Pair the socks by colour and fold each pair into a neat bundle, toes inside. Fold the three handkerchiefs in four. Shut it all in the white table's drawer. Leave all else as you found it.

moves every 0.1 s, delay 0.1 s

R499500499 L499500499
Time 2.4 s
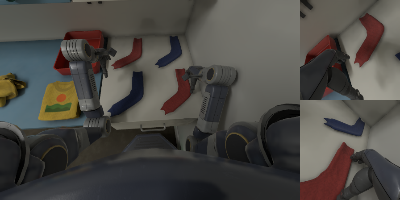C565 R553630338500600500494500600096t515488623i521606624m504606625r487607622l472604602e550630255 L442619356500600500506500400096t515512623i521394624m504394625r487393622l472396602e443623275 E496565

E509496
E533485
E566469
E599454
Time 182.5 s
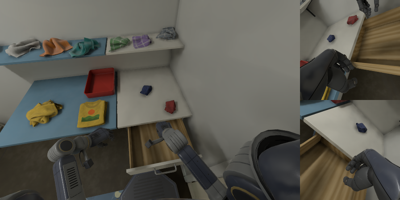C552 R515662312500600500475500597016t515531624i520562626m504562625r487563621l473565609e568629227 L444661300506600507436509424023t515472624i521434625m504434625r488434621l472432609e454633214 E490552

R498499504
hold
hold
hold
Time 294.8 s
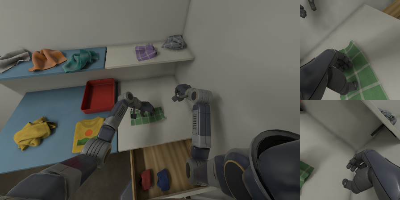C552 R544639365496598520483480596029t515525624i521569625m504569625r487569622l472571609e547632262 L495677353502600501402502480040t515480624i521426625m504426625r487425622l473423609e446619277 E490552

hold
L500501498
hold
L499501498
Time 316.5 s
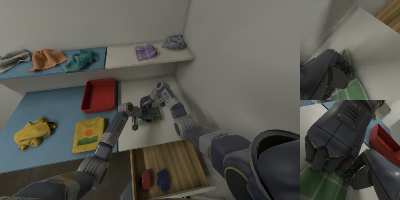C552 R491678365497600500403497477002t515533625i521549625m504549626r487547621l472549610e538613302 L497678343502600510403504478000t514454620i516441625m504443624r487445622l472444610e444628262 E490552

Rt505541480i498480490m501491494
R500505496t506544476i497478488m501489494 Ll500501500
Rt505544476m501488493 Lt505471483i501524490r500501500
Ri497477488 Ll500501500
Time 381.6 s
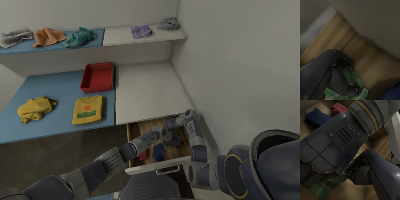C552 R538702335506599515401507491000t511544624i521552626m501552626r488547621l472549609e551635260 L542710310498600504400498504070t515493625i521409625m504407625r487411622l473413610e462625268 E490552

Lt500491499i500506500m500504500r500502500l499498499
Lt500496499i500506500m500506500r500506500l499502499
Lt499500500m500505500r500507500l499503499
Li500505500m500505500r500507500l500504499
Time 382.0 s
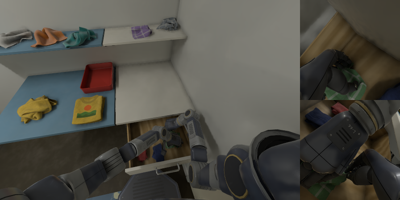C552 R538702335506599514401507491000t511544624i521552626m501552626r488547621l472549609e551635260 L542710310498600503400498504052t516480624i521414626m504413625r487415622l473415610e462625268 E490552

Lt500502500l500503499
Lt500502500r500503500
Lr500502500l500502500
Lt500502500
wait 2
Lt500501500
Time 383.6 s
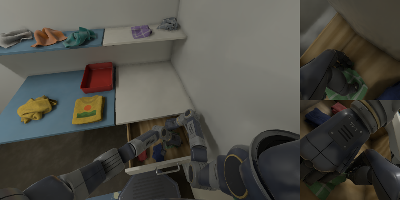C552 R538702335506599514401507491000t511544624i521552626m501552626r488547621l472549609e551635259 L541708310498600503400497504052t515484624i521418626m504417625r487422622l473420609e461626267 E490552

L499489499t500511500i500494500m500495500r500489500l500489499
L499490500t500512500i500492500m500493500r500487500l500487499
L500493500
Lr500496499
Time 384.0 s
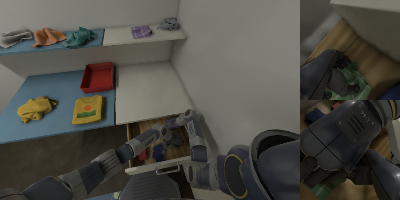C552 R538702335506599514401507491000t511544624i521552626m501552626r488547621l472549609e551635259 L541704310497600504400497504064t515492624i521413626m504413625r487413622l472411609e459627267 E490552

hold
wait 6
Lt500501500i500499500m500501500
Lt500504500i499495500m500512498r500507500l500502501
Lt500509500i497490499m501534482r501531490l502520503
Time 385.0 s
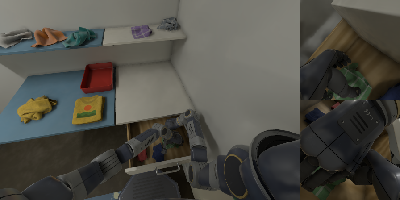C552 R538702335506599514401507491000t511544624i521552626m501552626r488547621l472549609e551635259 L541703310497600503400497504072t515497624i521409626m504410625r487410621l472407608e459627267 E490552

Lt500513499i495487498m502541463r502548466l506545491
Lt500512499i496490498m502532458r502540450l507552464
Lm501514471r502519460l504531451
Lr501504481l501508464
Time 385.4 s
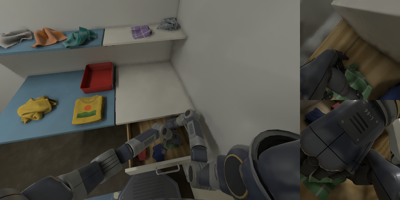C552 R538702335506599514401507491000t511544624i521552626m501552626r488547621l472549609e551635259 L541703310497600504400497504071t515511623i516395624m506455585r489459580l479461587e459627267 E490552

Lm500501494l499497485
Lm500500495r500500498l500499496
Lr500499496l500500497
Lr500499496
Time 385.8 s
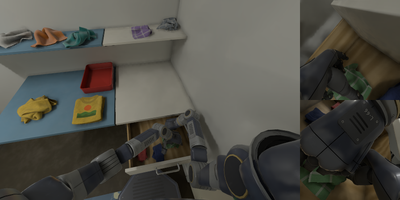C552 R538702335506599514401507491000t511544624i521552626m501552626r488547621l472549609e551635259 L541703310497600503400497504072t515512623i516395624m506457575r490461570l479461561e459627267 E490552

Lr500500498
Lr500500499
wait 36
Lt500497501i499502501
Lt500486502i499515502
Lt500484501i499517501
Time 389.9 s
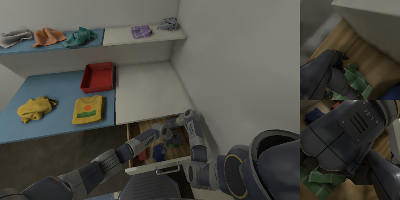C552 R538702335506599514401507491000t511544624i521552626m501552626r488547621l472549609e551635259 L541703310497600503400497504071t515512623i515395624m506457574r490460566l479461560e459627267 E490552

L500500499499499500500
L500501499499498500500t500491499i500510499
Lt500488500i500513500
L499501498499498500500t500493500i501505500
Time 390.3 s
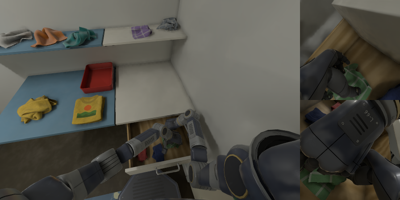C552 R538702335506599514401507491000t511544624i521552626m501552626r488547621l472549609e551635259 L542703310497600502400497503045t515495624i515413625m506457574r490460566l479461560e459626267 E490552

Lt501481499i502516499m501500498r500500498l500499498
L500501498499498500500t500497500i500504500m501500500r500500499l500499500
Lt500498500r500500501
L500501499500498500500t500495499i500506499r500500501
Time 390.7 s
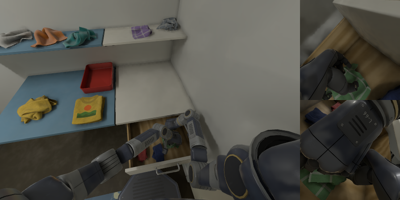C552 R538702335506599514401507491000t511544624i521552626m501552626r488547621l472549609e551635259 L542703310497600501400497501025t515481624i516426625m506457573r490460565l478461559e459627267 E490552

L500501499499498500500t500499500i500499500
L500501499l501501500
L500501499500498500500
L500501499500498500500t500502500
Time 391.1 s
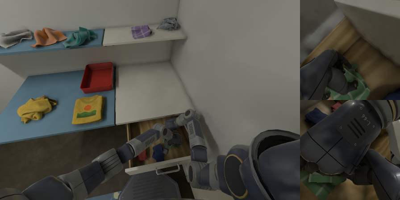C552 R538702335506599514401507491000t511544624i521552626m501552626r488547621l472549609e551635259 L542704310497600499400497498023t515480624i515427625m507457574r490460566l479461560e460626267 E490552

L500501498499499500500
L500501499499499500500
hold
L500500499500499500500
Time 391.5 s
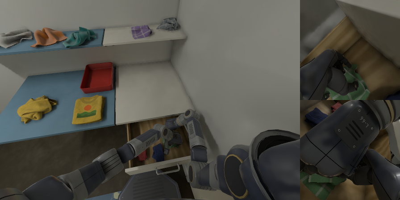C552 R538702335506599514401507491000t511544624i521552626m501552626r488547621l472549609e551635259 L543705310497600498400497496026t515482624i515425625m507457574r490460566l479461560e460626267 E490552

hold
L499500498
hold
hold
L499502499
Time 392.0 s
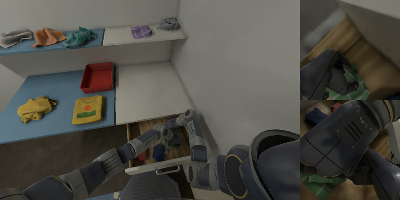C552 R538702335506599514401507491000t511544624i521552626m501552626r488547621l472549609e551635259 L543705309497600498400497495026t515482624i515425625m507457574r490460566l479461560e460626267 E490552

L500504499
L500505499
L499506499
L499507499
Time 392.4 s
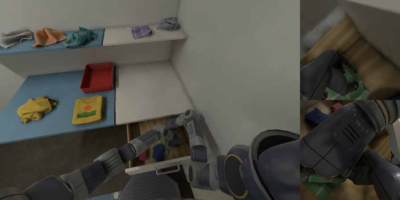C552 R538702335506599514401507491000t511544624i521552626m501552626r488547621l472549609e551635259 L543706309497600498400497495026t515482624i515425625m507457574r490460566l479461560e461626267 E490552

L499506500
L499505500
L499504499
L499503498
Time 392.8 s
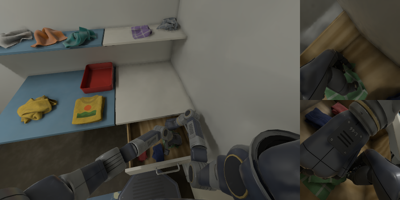C552 R538702335506599514401507491000t511544624i521552626m501552626r488547621l472549609e551635259 L543709310497600498400497495026t515482624i515425625m507457574r490460566l479461560e463625268 E490552

hold
hold
Li500499501
hold
hold
Li500498500
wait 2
Li500498500
Li500497501
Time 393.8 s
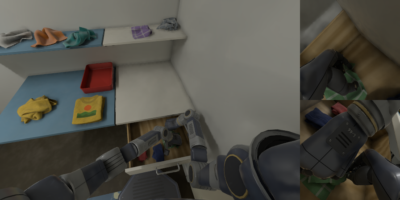C552 R538702335506599514401507491000t511544624i521552626m501552626r488547621l472549609e551635259 L543710310497600498400497495026t515482624i515425626m507457574r490460566l479461560e464625268 E490552

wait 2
Lt500509500i500488500
L500501499t500510500i500484499
L501501499i500484499
L501501498i500489499
L501500498
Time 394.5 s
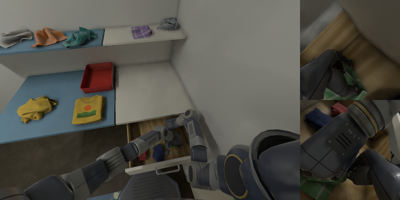C552 R538702335506599514401507491000t511544624i521552626m501552626r488547621l472549609e551635260 L544710310497600498400497495041t515490624i515412625m507457574r490460566l479461560e464625268 E490552

L501500499i500498500
L501500499t500497500
L501500499t500491500i500509501m499500499r500500499l500500499
L501501499t501484499i501517501m500500497r500500497l500500498
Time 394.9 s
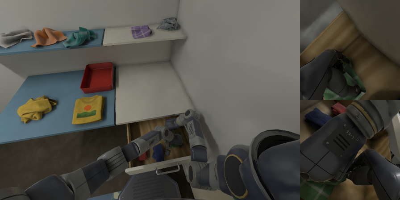C552 R538702335506599514401507491000t511544624i521552626m501552626r488547621l472549609e551635259 L545710310497600498400497495044t515491624i515407625m507457574r490460566l479461560e465624268 E490552

Lt501478497i501524499l501500497
Lt501485498i501518499m500500497r500500497
Lt500490499i501511498m500500497r500500497l501499497
Lm500500497r500500497
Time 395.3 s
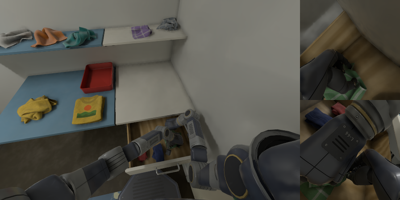C552 R538702335506599515401507491000t511544624i521552626m501552626r488547621l472549609e551635259 L545710310497600498400497495017t516473623i516426625m507457571r490460564l479461557e466624269 E490552

Lt500499501i500501500m500500497r500500497l500500498
Lt500501501i500499501m500500497r500499497l500500498
Lt500502501i499498501m500499498r500499499l500499499
Lm500499500r499498500l500499500
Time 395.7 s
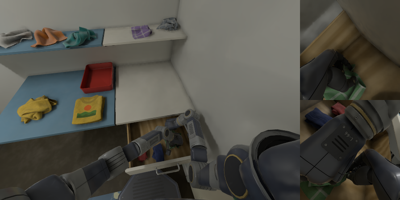C552 R538702335506599514401507491000t511544624i521552626m501552626r488547621l472549609e551635259 L545710310497600498400497495009t516468623i516432624m506456567r490460560l479461554e466624269 E490552

Li500498501m500500502r499499502l500500502
Li505485501
Lr500500501
Li504485501
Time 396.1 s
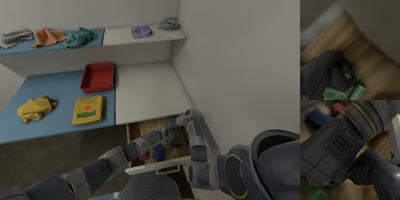C552 R538702335506599514401507491000t511544624i521552626m501552626r488547621l472549609e551635260 L545710310497600498400497495013t516469623i518426625m506456568r490459561l479460555e466624269 E490552

Li502489500
hold
hold
hold
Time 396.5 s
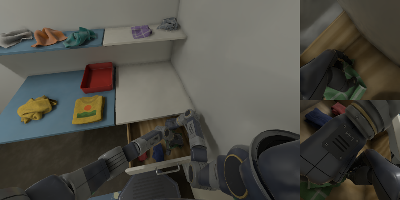C552 R538702335506599514401507491000t511544624i521552626m501552626r488547621l472549609e551635260 L545710310497600498400497495019t515469623i521415625m506456568r490459561l479460555e466624269 E490552

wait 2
Lt498513501
Lt496522501
hold
Lt498512500
hold
